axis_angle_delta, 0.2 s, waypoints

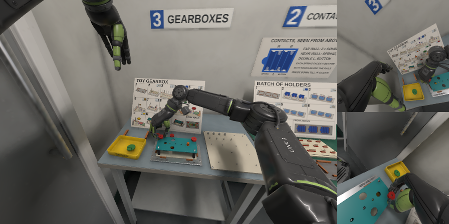R 522 -197 59, -2 -2 -100, 20 98 -3, 17, tips 14 30 124, 24 61 125, 6 63 124, -10 40 61, -21 40 55. L 523 -83 391, -1 0 -100, -94 34 1, 96, tips 15 12 123, 21 -106 124, 4 -106 125, -13 -107 121, -28 -104 102. Base. Camera 104 -41 444, 79 -37 -50, -42 -91 0

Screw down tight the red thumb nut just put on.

right position: -0.1 0.0 -0.2; rotation: -0.02 -0.03 -1.00 58.8; gripper: 0.2; thumb: 0.4 1.8 -0.6; index: -0.2 -1.0 -0.3; middle: 0.0 -0.8 -0.3; ring: 0.0 0.1 -0.4; little: 0.0 0.0 -0.2
left position: 0.0 0.0 0.0; thumb: 0.0 -0.1 0.0; index: 0.0 0.0 0.0; middle: 0.0 0.0 0.0; ring: 0.0 0.1 0.0; little: 0.0 0.1 0.0
base: 0.0 0.0 0.0
